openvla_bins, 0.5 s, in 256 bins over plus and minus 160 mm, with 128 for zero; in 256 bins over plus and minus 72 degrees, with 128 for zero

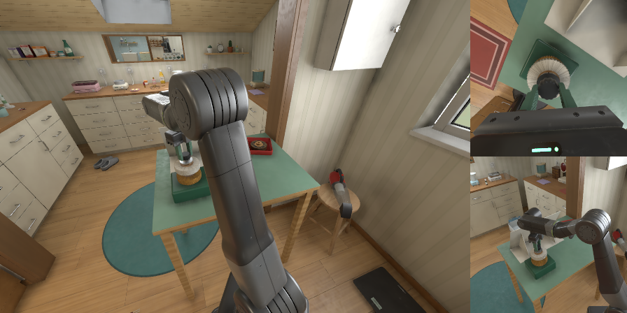R -208 -7 723, 0 82 57, 58 -47 67, 40. Base. Camera 613, 0 -82 -57

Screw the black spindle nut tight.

128 128 128 128 129 128 120 128 128 128
